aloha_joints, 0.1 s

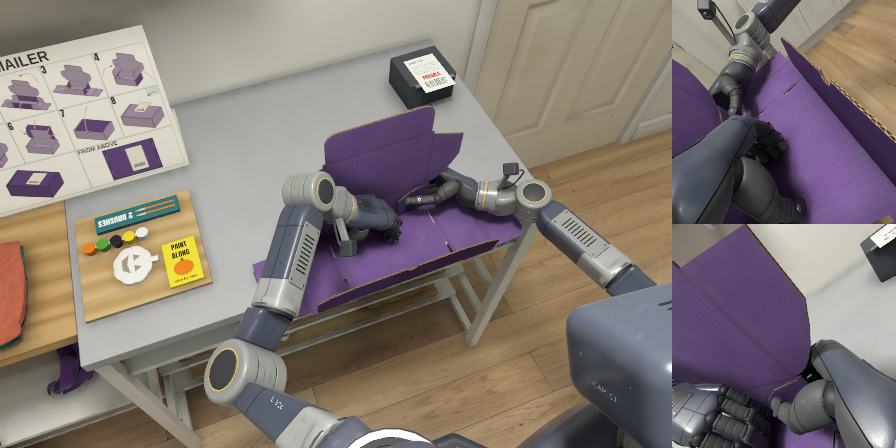R joints 47 41 -69 71 117 -39 1, 594 -65 856, -2 98 -17, 100 2 1, 6, tips 15 37 123, 21 58 125, 4 59 124, -13 63 121, -28 58 110. L joints 22 63 -63 67 84 -79 -55, 538 32 817, 1 0 -100, -2 100 0, 59, tips 15 -10 124, 21 -84 125, 4 -83 125, -13 -84 122, -28 -86 109. Torso joints 478. Base. Camera 36 271 1715, 53 -17 -83, -34 -94 -2
[0.387, 1.098, -1.096, 1.170, 1.461, -1.376, -0.955, 0.61, 0.015, -0.010, 0.124, 0.021, -0.084, 0.125, 0.004, -0.083, 0.125, -0.013, -0.084, 0.122, -0.028, -0.086, 0.109, 0.816, 0.716, -1.197, 1.236, 2.044, -0.688, 0.020, 0.07, 0.015, 0.037, 0.123, 0.021, 0.058, 0.125, 0.004, 0.059, 0.124, -0.013, 0.063, 0.121, -0.028, 0.058, 0.110, 0.478, 0.000, 0.000, 0.000]

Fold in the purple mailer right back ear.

[0.387, 1.080, -1.105, 1.155, 1.453, -1.367, -0.970, 0.46, 0.016, -0.014, 0.125, 0.021, -0.080, 0.125, 0.003, -0.085, 0.126, -0.013, -0.084, 0.122, -0.028, -0.086, 0.109, 0.829, 0.709, -1.204, 1.247, 2.036, -0.689, 0.024, 0.05, 0.016, 0.037, 0.123, 0.022, 0.058, 0.125, 0.004, 0.060, 0.124, -0.013, 0.063, 0.121, -0.028, 0.059, 0.110, 0.477, 0.000, 0.000, 0.000]
